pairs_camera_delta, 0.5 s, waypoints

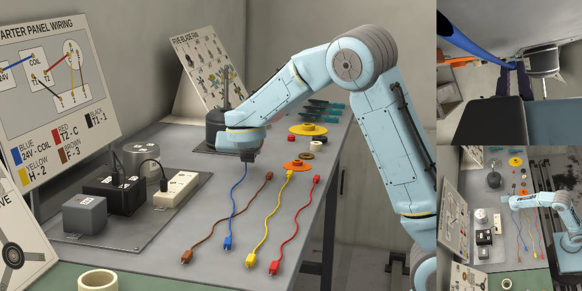R 80 18 1455, 12 32 94, -99 -8 15, 12. Base. Camera 481, 0 -96 -29

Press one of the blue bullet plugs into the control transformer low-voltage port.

position x=-64 y=-61 z=-89 rotation rx=-3.5 ry=-2.8 rz=+26.5 grip=-12 | base forward=+0 left=+0 turn_left=+0.0
